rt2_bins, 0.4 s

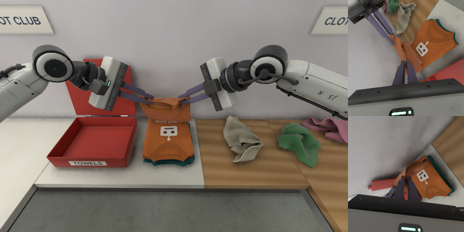R 578 -34 966, 47 61 -64, -56 -35 -75, 11. L 576 86 968, 47 -61 -64, -56 35 -75, 9. Base. Head 0 40. Camera 155 0 1249, 76 0 -64, 0 -100 0

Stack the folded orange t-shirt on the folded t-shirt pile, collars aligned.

0 112 128 111 128 115 127 243 111 128 111 128 115 128 246 128 128 128 128 128
